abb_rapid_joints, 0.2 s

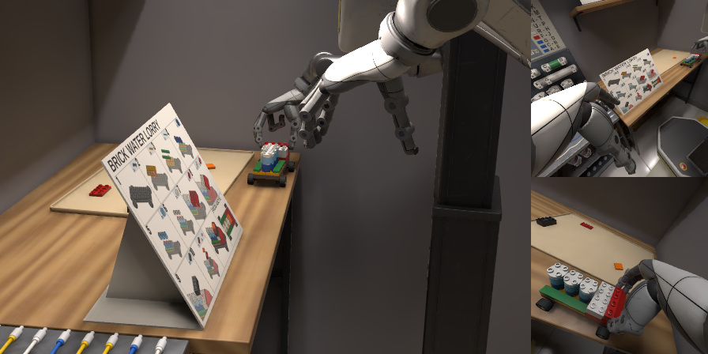R joints -29 43 -2 121 43 -46 12, 372 -425 74, -2 22 -98, 100 6 0, 57, tips 12 13 134, 26 86 135, 7 87 135, -11 46 60. L joints -56 20 83 136 117 -103 -27, 30 500 345, -7 -33 -94, -98 19 0, 104, tips 9 10 133, 25 -112 135, 6 -113 135, -11 -113 131. Torso joints 873. Base. Camera -87 1430 578, 24 -92 -30, -97 -26 2
T_ROB_R: MoveAbsJ [-28.9,42.6,-1.8,121.4,43.0,-46.4,12.0], vmax, fine, tool0;
T_ROB_R: g_MoveTo 57.2;
T_ROB_R: Set_thumb [12.4,13.0,134.1];
T_ROB_R: Set_index [25.6,86.2,135.4];
T_ROB_R: Set_middle [6.7,86.6,135.3];
T_ROB_R: Set_ring [-10.9,46.2,60.3];
T_ROB_L: MoveAbsJ [-56.4,19.8,83.2,135.5,117.2,-103.4,-26.8], vmax, fine, tool0;
T_ROB_L: g_MoveTo 103.7;
T_ROB_L: Set_thumb [8.8,9.9,133.1];
T_ROB_L: Set_index [24.9,-112.5,134.8];
T_ROB_L: Set_middle [6.5,-112.6,135.3];
T_ROB_L: Set_ring [-11.4,-113.2,131.3];
Set_torso [873.2];
Set_base [0.0,0.0,0.0];

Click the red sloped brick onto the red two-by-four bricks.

T_ROB_R: MoveAbsJ [-28.7,42.5,-2.0,120.9,43.0,-46.2,11.8], vmax, fine, tool0;
T_ROB_R: g_MoveTo 42.7;
T_ROB_R: Set_thumb [14.4,53.0,124.1];
T_ROB_R: Set_index [23.7,64.5,131.4];
T_ROB_R: Set_middle [6.0,65.8,129.4];
T_ROB_R: Set_ring [-10.9,46.0,60.1];
T_ROB_L: MoveAbsJ [-56.4,19.8,83.2,135.6,117.2,-103.4,-26.7], vmax, fine, tool0;
Set_base [0.1,0.0,0.0];
